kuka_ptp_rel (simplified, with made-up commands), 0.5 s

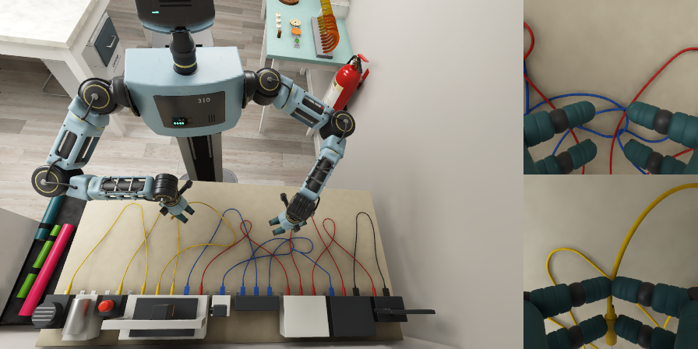R joints 46 43 -74 128 55 -96 34, 319 -107 84, 1 1 -100, 71 70 1, 0, tips 19 -6 108, 19 7 108, -19 10 108, -19 -10 108. L joints 65 62 -81 105 75 -81 -39, 451 278 101, 0 0 -100, -13 99 0, 22, tips 19 19 109, 19 -19 109, -19 -19 109, -19 19 109. Torso joints 797. Base. Camera 643 25 984, -42 21 -88, 21 97 13

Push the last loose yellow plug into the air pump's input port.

R: PTP_REL {A1 1.81, A2 18.51, A3 6.07, A4 -6.39, A5 9.48, A6 8.99, A7 -35.64}
L: PTP_REL {A1 -0.03, A2 0.08, A3 0.00, A4 -0.01, A5 0.03, A6 0.07, A7 -0.09}
L: GRIP(22.1)
